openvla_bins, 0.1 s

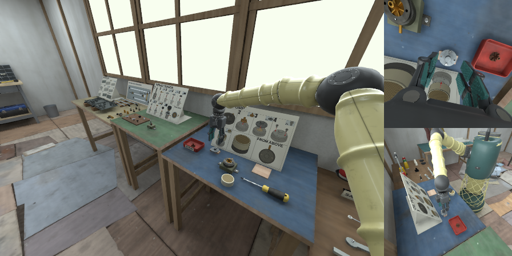R 146 65 872, 0 89 45, -78 -28 56, 52. Base. Camera 552, 0 -89 -46

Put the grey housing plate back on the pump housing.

128 131 129 128 128 127 77 128 128 128
